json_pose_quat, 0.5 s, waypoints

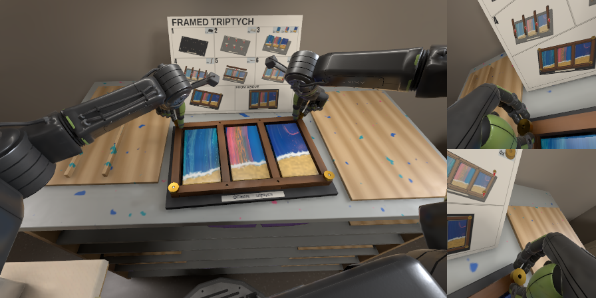R 530 -398 53, -1 0 -100, 44 -90 -1, 20, tips 15 29 124, 23 63 125, 6 64 125, -10 40 66, -21 39 59. L 598 -17 54, 0 0 -100, -98 -19 0, 19, tips 16 -30 124, 24 -64 125, 6 -65 125, -10 -40 65, -21 -39 59. Base. Head -16 50. Camera 98 -23 494, 62 -17 -77, -27 -96 0
{"right": {"position": [0.530, -0.398, 0.053], "rotation": [0.003, -0.974, -0.227, 0.004], "gripper": 0.020, "thumb": [0.015, 0.029, 0.124], "index": [0.023, 0.063, 0.125], "middle": [0.006, 0.064, 0.125], "ring": [-0.010, 0.040, 0.066], "little": [-0.021, 0.039, 0.059]}, "left": {"position": [0.598, -0.017, 0.054], "rotation": [0.002, -0.773, 0.635, -0.001], "gripper": 0.019, "thumb": [0.016, -0.030, 0.124], "index": [0.024, -0.064, 0.125], "middle": [0.006, -0.065, 0.125], "ring": [-0.010, -0.040, 0.065], "little": [-0.021, -0.039, 0.059]}, "base": [0.000, 0.000, 0.000], "head": [-0.272, 0.871]}

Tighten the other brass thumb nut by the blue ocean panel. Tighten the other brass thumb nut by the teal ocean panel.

{"right": {"position": [0.531, -0.399, 0.054], "rotation": [0.001, -0.970, 0.245, -0.001], "gripper": 0.003, "thumb": [0.016, 0.042, 0.121], "index": [0.023, 0.058, 0.124], "middle": [0.006, 0.058, 0.123], "ring": [-0.010, 0.040, 0.060], "little": [-0.020, 0.040, 0.054]}, "left": {"position": [0.598, -0.016, 0.054], "rotation": [0.005, -0.395, 0.918, -0.002], "gripper": 0.003, "thumb": [0.016, -0.041, 0.121], "index": [0.023, -0.059, 0.123], "middle": [0.006, -0.060, 0.123], "ring": [-0.010, -0.040, 0.060], "little": [-0.020, -0.040, 0.054]}, "head": [-0.270, 0.871]}
